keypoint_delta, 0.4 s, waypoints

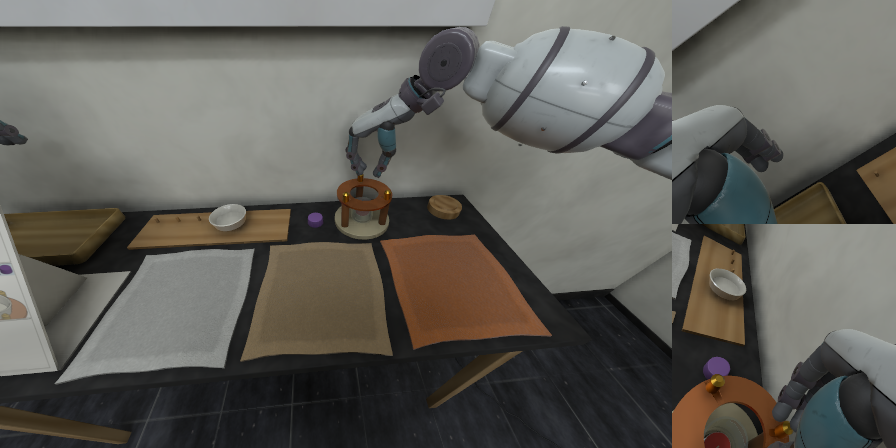R 82 269 504, 4 100 7, -91 0 42, 22, tips 22 37 153, 30 79 154, 6 79 155. L -597 155 346, 0 100 0, 9 0 -100, 119, tips 21 13 152, 30 -130 154, 6 -130 154. Base. Head -5 42. Camera 414, 0 67 74, 100 0 0

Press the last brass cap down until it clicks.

R531499467490501491498501487t500500500i500500500m500500500 L500500500 B500500500
